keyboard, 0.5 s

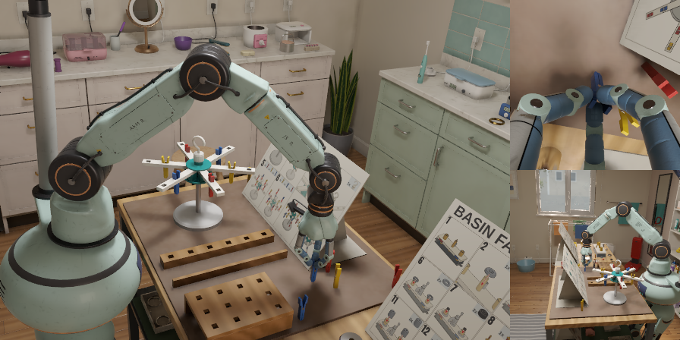R 195 823 1052, 1 100 1, 98 -2 20, 6, tips 0 -11 146, 9 5 147, -10 5 147. Base. Camera 910, 3 48 88, 100 -6 0

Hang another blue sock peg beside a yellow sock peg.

> a41 r66 w68 q38 j1 x6
